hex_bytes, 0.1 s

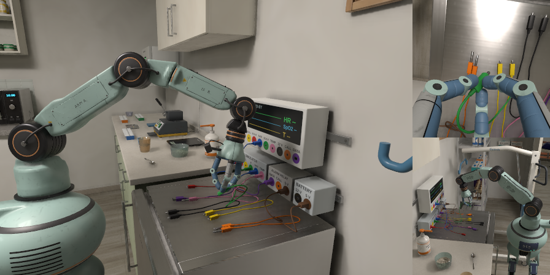R 51 348 749, -24 95 -17, -1 18 98, 10, tips 0 -13 146, 9 5 144, -13 8 146. Base. Camera 483, 0 24 97, 100 0 0

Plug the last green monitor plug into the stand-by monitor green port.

7DD88779979576E988FFF800800800800800800800800800800800800
